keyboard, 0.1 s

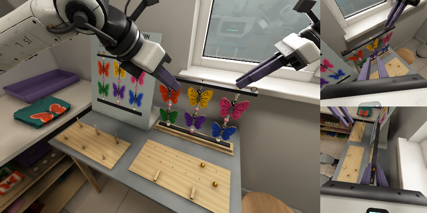R 269 200 395, -56 79 26, 42 0 91, 16. L 35 181 346, 55 72 43, 62 0 -79, 23. Base. Camera 1253, 0 60 80, 100 0 0

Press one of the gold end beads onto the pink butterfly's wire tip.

R> f1 x16
